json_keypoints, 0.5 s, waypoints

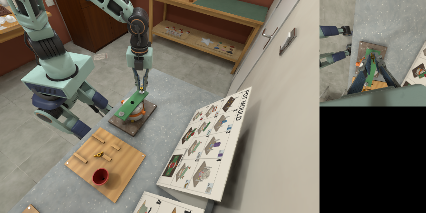R 448 -16 991, 0 -1 -100, 99 16 0, 15. Base. Camera 602 -495 1482, -8 61 -79, 98 20 6
{"arm": {"points": [447.8, -15.3, 1111.1, 430.7, -18.8, 991.1, 465.1, -13.3, 991.1]}, "base": [0.0, 0.0, 0.000]}

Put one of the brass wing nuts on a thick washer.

{"arm": {"points": [446.6, -13.8, 1100.5, 435.2, -17.8, 980.5, 460.2, -13.9, 980.7]}, "base": [-0.4, -0.3, 0.000]}
